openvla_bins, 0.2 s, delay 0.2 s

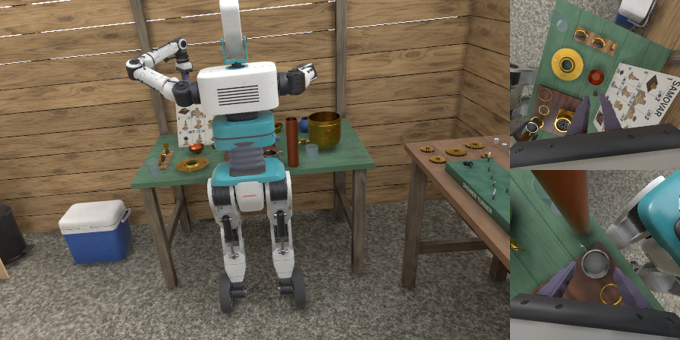R 65 -118 1984, 28 92 27, -71 38 -59, 86. L -362 -419 2095, 10 89 45, -50 -34 79, 24. Base. Camera 1619, -10 -89 -45

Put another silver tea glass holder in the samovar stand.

126 100 159 156 184 157 185 128 128 128 128 128 128 48 128 128 128
